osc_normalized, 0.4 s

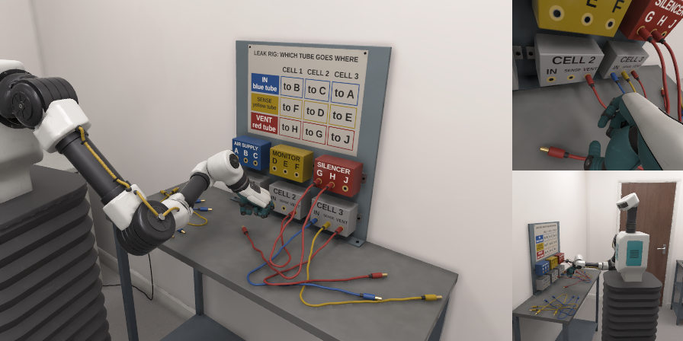R 432 -482 83, 17 15 -97, 48 -88 -5, 11, tips 18 28 107, 17 65 107, 7 44 74, -10 40 66, -21 39 60. Base. Camera -539 -893 636, 86 36 -36, 39 -92 1

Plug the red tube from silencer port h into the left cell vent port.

[-0.037, 0.120, -0.200, -0.047, -0.051, 0.226, 0.77, 0.000, 0.000, 0.000, 0.000, 0.000, 0.000, 0.000, 0.000, 0.000, 0.000, 0.000, 0.000, 0.000, 0.000, 0.000, 0.000, 0.000, 0.000]
